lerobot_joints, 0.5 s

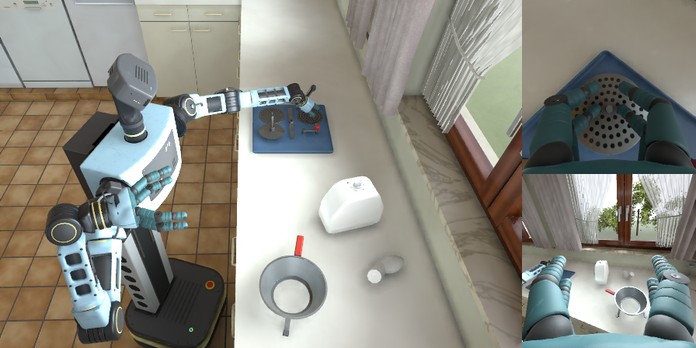R joints 38 54 47 139 -74 89 -66, 312 -255 1464, 77 63 -7, 63 -77 -7, 112, tips 19 -66 131, 19 66 131, -19 66 131, -19 -66 131. L joints 26 60 -7 44 -145 49 -58, 464 790 969, 33 57 -76, 86 -51 -1, 24, tips 19 20 131, 19 -20 131, -19 -20 131, -19 20 131. Torso joints 801. Base. Camera 646 -721 2124, -19 66 -73, 96 29 1
{"right_j1.pos": 37.6, "right_j2.pos": 53.6, "right_j3.pos": 46.7, "right_j4.pos": 138.9, "right_j5.pos": -74.0, "right_j6.pos": 88.8, "right_j7.pos": -65.7, "right_grip.pos": 100, "right_thumb_x.pos": 18.6, "right_thumb_y.pos": -65.9, "right_thumb_z.pos": 131.2, "right_index_x.pos": 18.6, "right_index_y.pos": 65.7, "right_index_z.pos": 131.2, "right_middle_x.pos": -18.6, "right_middle_y.pos": 65.7, "right_middle_z.pos": 131.2, "right_ring_x.pos": -18.6, "right_ring_y.pos": -65.7, "right_ring_z.pos": 131.2, "left_j1.pos": 26.3, "left_j2.pos": 59.9, "left_j3.pos": -6.7, "left_j4.pos": 44.3, "left_j5.pos": -145.3, "left_j6.pos": 49.2, "left_j7.pos": -58.1, "left_grip.pos": 22, "left_thumb_x.pos": 18.6, "left_thumb_y.pos": 20.3, "left_thumb_z.pos": 131.0, "left_index_x.pos": 18.6, "left_index_y.pos": -20.0, "left_index_z.pos": 130.9, "left_middle_x.pos": -18.6, "left_middle_y.pos": -20.1, "left_middle_z.pos": 130.9, "left_ring_x.pos": -18.6, "left_ring_y.pos": 20.1, "left_ring_z.pos": 131.0, "t1.pos": 801.1, "forward.pos": 0.0, "left.pos": 0.0, "turn_left.pos": 0.0}

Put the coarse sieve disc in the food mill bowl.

{"right_j1.pos": 37.6, "right_j2.pos": 53.6, "right_j3.pos": 46.7, "right_j4.pos": 138.9, "right_j5.pos": -74.1, "right_j6.pos": 88.8, "right_j7.pos": -65.7, "right_grip.pos": 100, "right_thumb_x.pos": 18.6, "right_thumb_y.pos": -65.8, "right_thumb_z.pos": 131.2, "right_index_x.pos": 18.6, "right_index_y.pos": 65.7, "right_index_z.pos": 131.2, "right_middle_x.pos": -18.6, "right_middle_y.pos": 65.7, "right_middle_z.pos": 131.2, "right_ring_x.pos": -18.6, "right_ring_y.pos": -65.7, "right_ring_z.pos": 131.2, "left_j1.pos": 26.5, "left_j2.pos": 59.9, "left_j3.pos": -7.1, "left_j4.pos": 44.1, "left_j5.pos": -145.1, "left_j6.pos": 49.1, "left_j7.pos": -58.1, "left_grip.pos": 10, "left_thumb_x.pos": 18.6, "left_thumb_y.pos": 13.0, "left_thumb_z.pos": 131.0, "left_index_x.pos": 18.6, "left_index_y.pos": -13.1, "left_index_z.pos": 131.0, "left_middle_x.pos": -18.6, "left_middle_y.pos": -13.1, "left_middle_z.pos": 131.0, "left_ring_x.pos": -18.6, "left_ring_y.pos": 13.2, "left_ring_z.pos": 131.0, "t1.pos": 801.1, "forward.pos": -0.1, "left.pos": 0.1, "turn_left.pos": 0.0}
